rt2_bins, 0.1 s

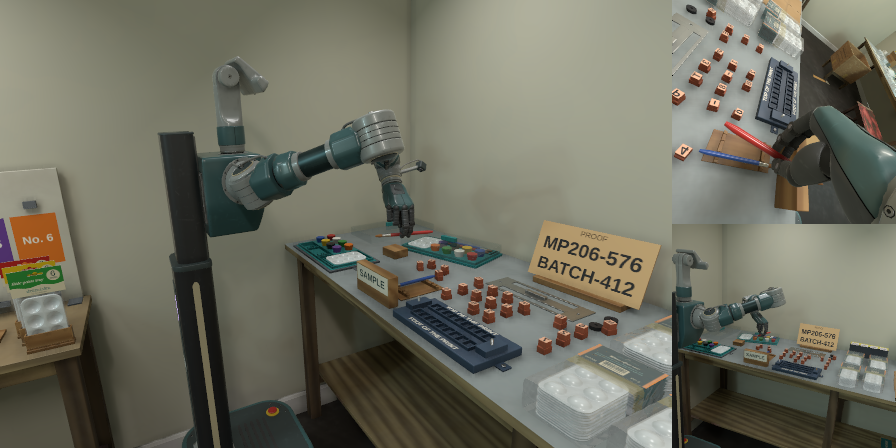R 451 -257 166, 1 1 -100, -26 -97 -1, 5, tips 15 37 125, 24 58 126, 6 57 125, -9 41 58, -21 41 52. Base. Camera -199 -1186 488, 42 87 -25, 90 -44 -4

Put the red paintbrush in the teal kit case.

0 125 147 129 128 127 115 255 128 128 128 128 128 128 128 128 128 127 129 127 128 128 128 128 128 128
